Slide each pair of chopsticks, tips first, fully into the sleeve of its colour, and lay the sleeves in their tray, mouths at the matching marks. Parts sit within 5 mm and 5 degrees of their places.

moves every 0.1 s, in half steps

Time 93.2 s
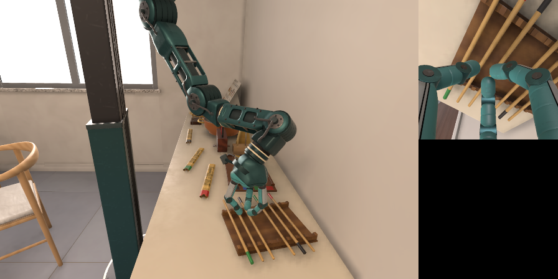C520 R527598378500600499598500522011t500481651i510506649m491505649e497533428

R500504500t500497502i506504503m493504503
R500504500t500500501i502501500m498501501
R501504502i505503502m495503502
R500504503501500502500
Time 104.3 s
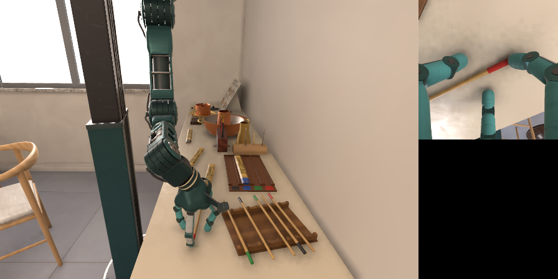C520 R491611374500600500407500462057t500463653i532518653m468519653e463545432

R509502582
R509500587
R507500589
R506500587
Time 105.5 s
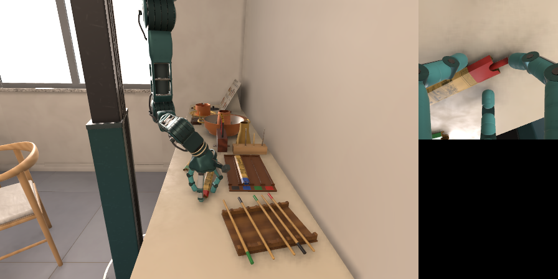C520 R496611419500600500407500462057t500463653i532518653m468519653e454552473

R498484483
R500480484
R499486493
R499494498
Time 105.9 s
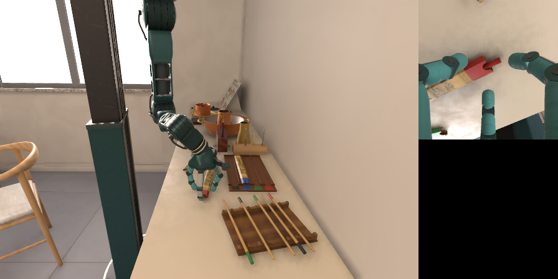C520 R496607416500600500407500462057t500463653i532518653m468519653e455553471

hold
hold
R512484492497488503500t500503500i497498500m503498500
R527468482493476504500t500509500i492495500m508495500
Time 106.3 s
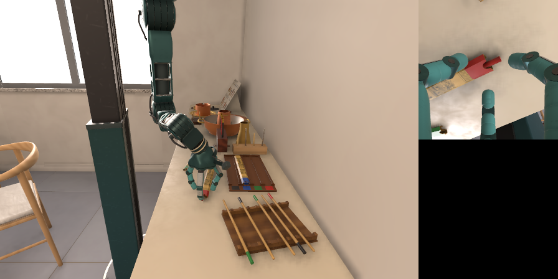C520 R496606416499600500409499460056t500463653i531518653m468518653e455553470

R549464468488460505500t500512500i489493500m511494500
R568468460485444507500t500513500i488493500m511494500
R580470452480436507500t500503499i496497498m504498498
R583470450477434504500t500511495i485491493m515491493
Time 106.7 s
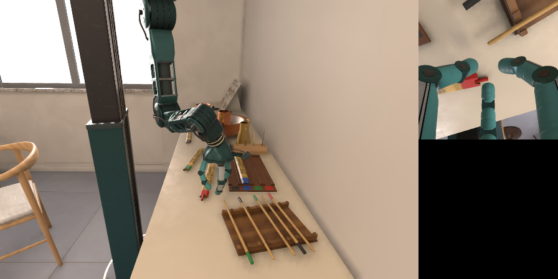C520 R509599408497599487429489430029t500477652i519511653m480512652e463552457

R584472447476436500500t500505500i497498500m504498500
R585476446473436497500t500507498i492495497m508495497
R584484447474436494500t500514494i483490490m516491491
R580490449476436494500t500498501i501501501m498501501
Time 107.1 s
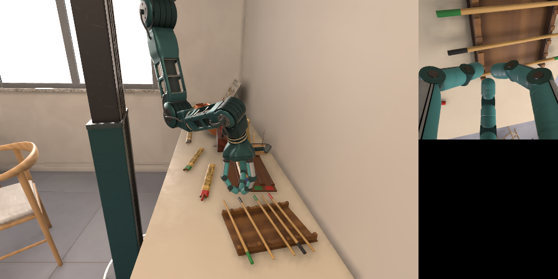C520 R527594396508595470468474409004t500488649i507504647m492505647e474548446

R573492453481436493500t500502500i497498499m503498499
R566494457484438493500t500492504i510506505m491505505
R551498467488448495500
R536498480493460495500i507504504
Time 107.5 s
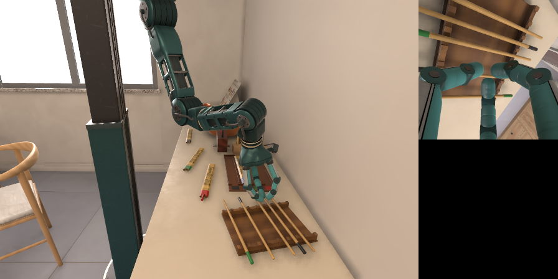C520 R541593387526590466506463407015t500483651i513508651m486508651e483543438

R519498492497478497500
R506498498499492498500
R500500500
hold
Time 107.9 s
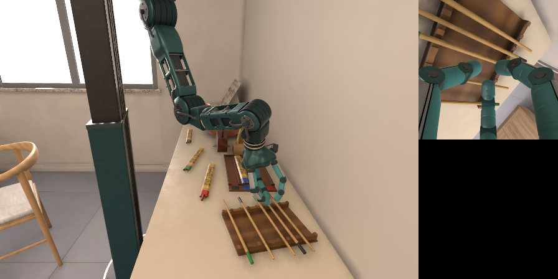C520 R544593385531590468515462409020t500481652i516509653m484509652e485542436

B501500499
B509500489
B522499472
R503500500 B535499454
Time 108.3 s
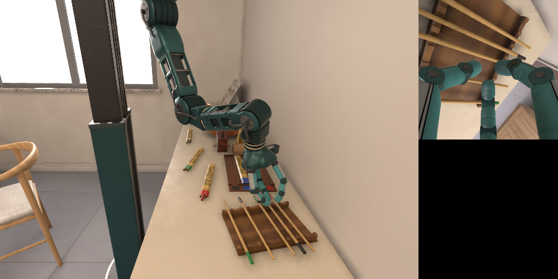C520 R544593383530589467512462408020t500481652i516509653m484509652e487542436

R507504499 B541498448
B538498453
B526499467
hold
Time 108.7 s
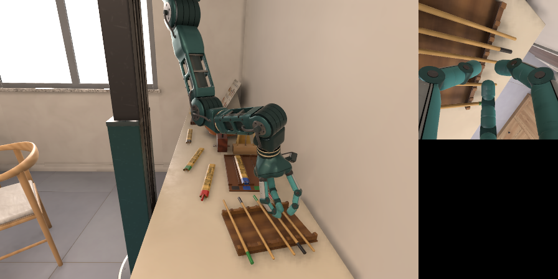C520 R549594372524590463500462408020t500481652i516509653m484509652e498542432

R489494502
hold
hold
hold
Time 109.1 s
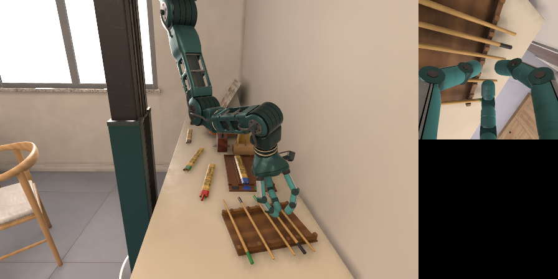C520 R547593372525589463500462408020t500481652i516509653m484509652e498542432

hold
hold
hold
hold
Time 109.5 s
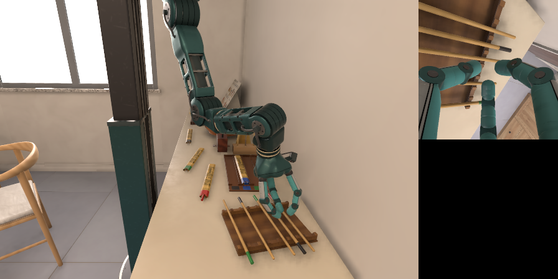C520 R548593372525590463500462408020t500481652i516509653m484509652e498542432

hold
R512500495497486500500
R524498488494472500500
R531496484492458499500
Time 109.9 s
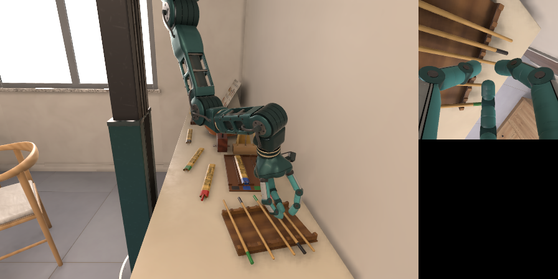C520 R550593371528589464508460409020t500481652i516509653m484509652e499541430

R534498484490446503500
R532500488490440506500
R530500495491440511500
R525504505492440515500
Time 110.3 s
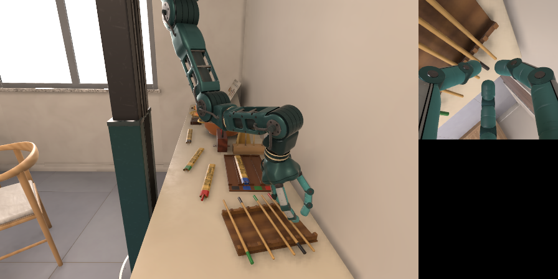C520 R557593368538588471545455423020t500481652i516509653m484509652e505536425

R522506510493438516500
R516508518496438520500
R513508521495440522500
R509508526495442522500
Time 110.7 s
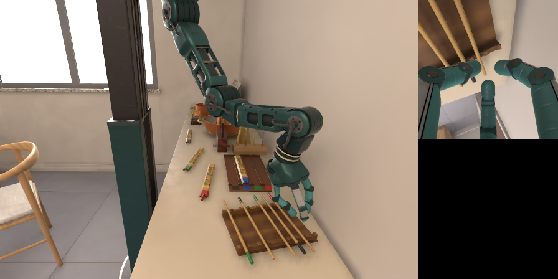C520 R561594372535592485579462452020t500481652i516509653m484509652e512532423

R506508529498442523500
R503508534500442524500
R500508537500442524500
R495506541500444524500
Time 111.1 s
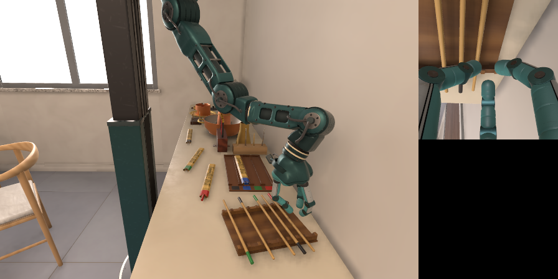C520 R561596379523597497597476491020t500481652i516509653m484509652e518530425

R491506542502448524500
R493514532502460517500
R497522518499476508500
R500518506498488504500
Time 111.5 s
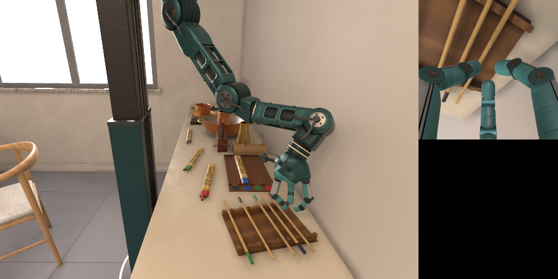C520 R559599386511599502597489519020t500481652i516509653m484509652e520531430

hold
R500500500
hold
hold
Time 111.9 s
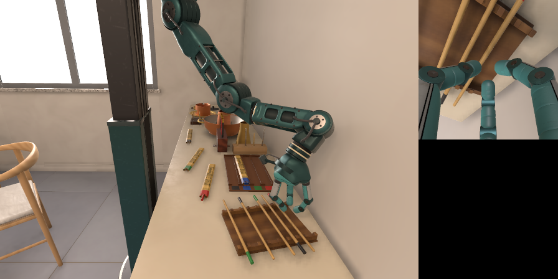C520 R559600386510599502597490521020t500481652i516509653m484509652e520531430

R500512500500502500500
R500524500
R500526497
R502522499
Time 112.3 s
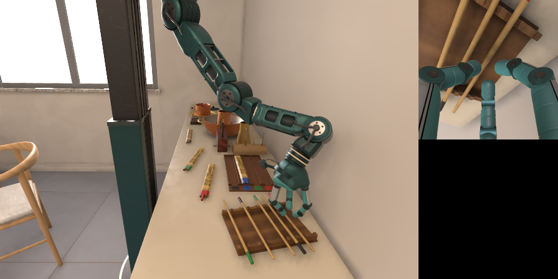C520 R559604386510599502597490521020t500481652i516509653m484509652e521530429

R500518500
R498516501
hold
R500502500
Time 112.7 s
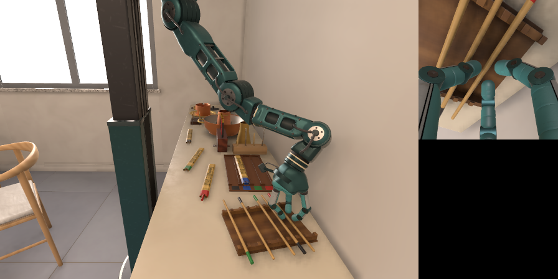C520 R559607386510599502597489521020t500481652i516509653m484509652e522529428

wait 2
Rt500511498i494497500m505497500
hold
Rt500512497i494497499m505497500
Rt500511496m504498500
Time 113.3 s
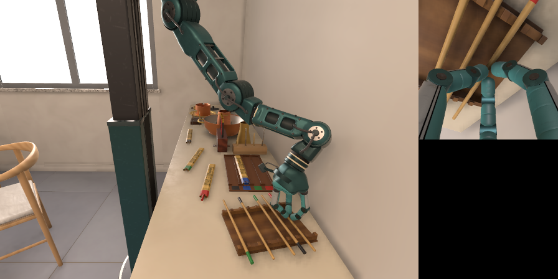C520 R559607386510599502597490521006t500492650i511506653m488507652e522529428

Rt500513495i497498499
Rt500512496i496497499m503498500
Rt500512496i493496499m506497499
Rt500513494i492495497m508496498
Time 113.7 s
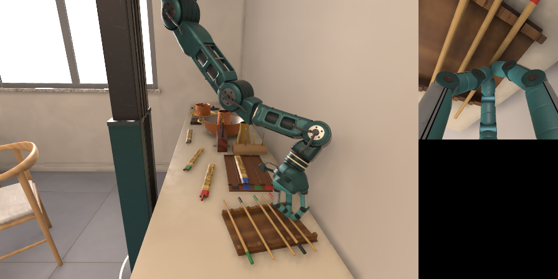C520 R559607386510599502597489521003t500498650i512507655m488507654e522529428

Rt500514492i489494495m510494496
Rt500514490m511493494
hold
hold
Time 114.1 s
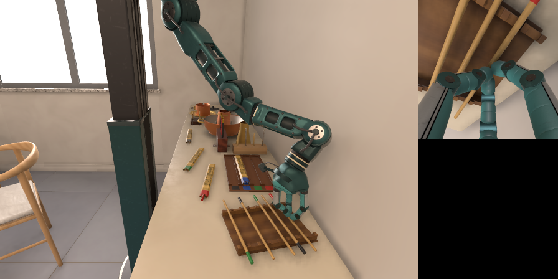C520 R559607386510599502597489521002t500498650i511507655m489507655e522529428

R500484500500502500500
R497466497499508498500
R497460479494526490500
R499466462488544484500
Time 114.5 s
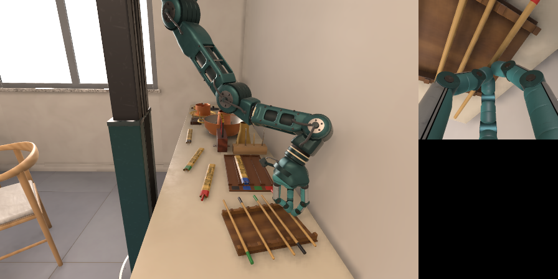C520 R559601384513599499598487513002t500498650i511506655m489507655e519531429

R495476454487556479500
R488486455490560479500
R482494460493560482500
R480498464496562483500
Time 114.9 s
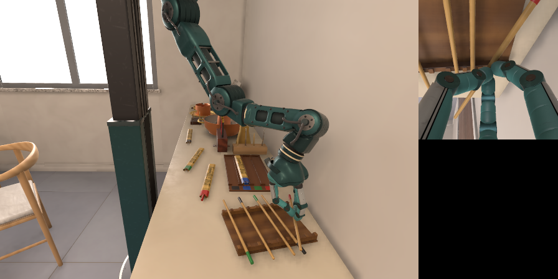C520 R557598374523596484593473474002t500498650i511506655m489507655e515532426

R477502470498562483500
R474502472501562483500
R474500475501562483500
R470500478504562483500
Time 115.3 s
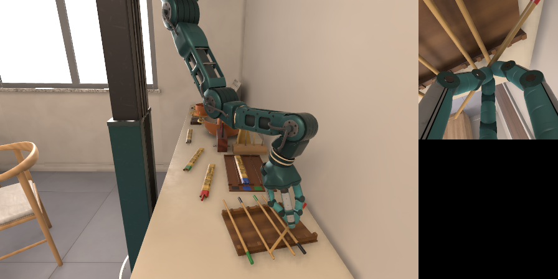C520 R552598368525593472568463437002t500498650i511506655m489507655e509534425

R466500482505562485500
R463500484508564485500
R461500489511564488500
R459500493512562487500
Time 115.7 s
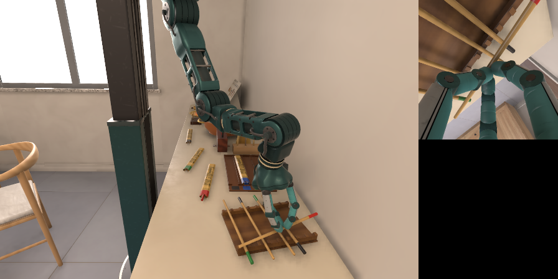C520 R545598365520592467528462412002t500498650i511506655m489507655e503537424

R456498495514562488500
R455498499515562490500
R452498502516562491500
R449498505518560490500
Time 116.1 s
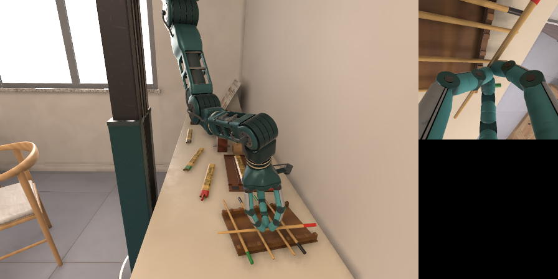C520 R535597364513594469484471406002t500498650i511506655m489507655e496539425

R445498510519562492500
R442496513520562493500
R439498518520562496500
R434500522520560496500
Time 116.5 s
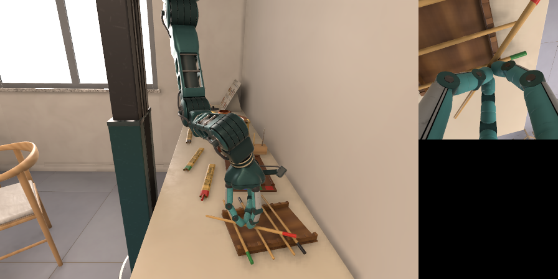C520 R523597367506598479443486419002t500498650i511506655m489507655e489543428

R434504528521560497500
R431508530521560500500
R433512529520562502500
R436514523516564500500
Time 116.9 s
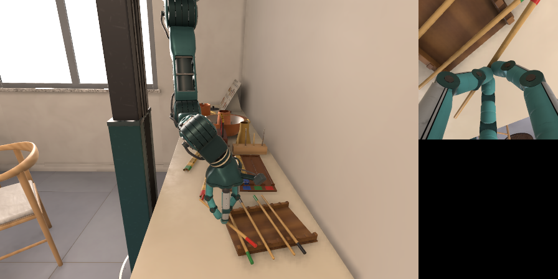C520 R509598374501600492413497450002t500498650i511506655m489507655e482546434

R444516514510564499500
R451520505506564500500
R459520498503560500500
R465520496502554499500
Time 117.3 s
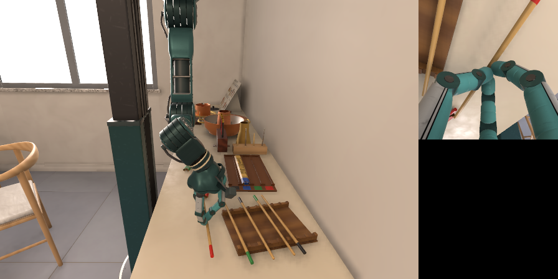C520 R498602376500600498400499494002t500498650i511506655m489507655e477549441

R475526495499538498500
R486532499497522500500
R494522500
hold
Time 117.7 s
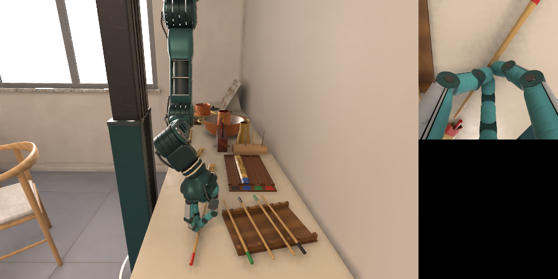C520 R495608375500600497401500514002t500498650i511506655m489507655e476550445

R500500500500500500500
hold
R500502503
R495508512501500502500
R491512523503500500500
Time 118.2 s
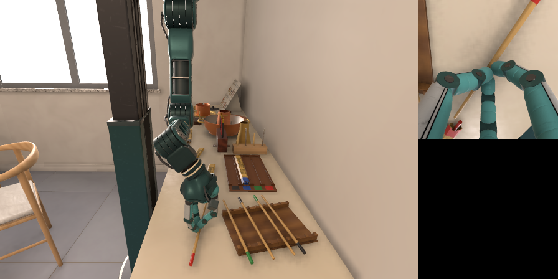C520 R494608376500600498401500514002t500498650i511506655m489507655e476550446

R493510529503500500500
R498506528
R498502523
R498502520
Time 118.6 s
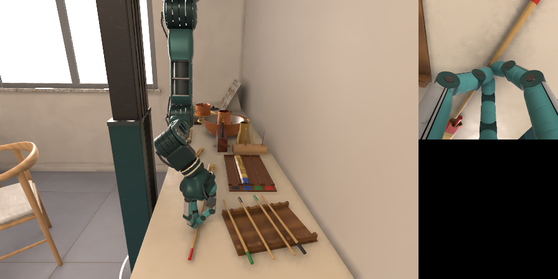C520 R493610382499600499401500514002t500498650i511506655m489507655e476551451

R497500515
R497500515
R499500517
R502502517
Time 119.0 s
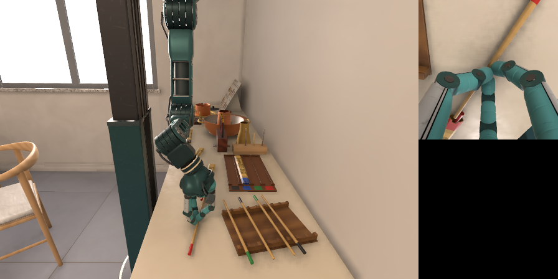C520 R493610385499600499401500514002t500498650i511506655m489507655e476552454

R503502519
R504500523
R504500526
R502500527
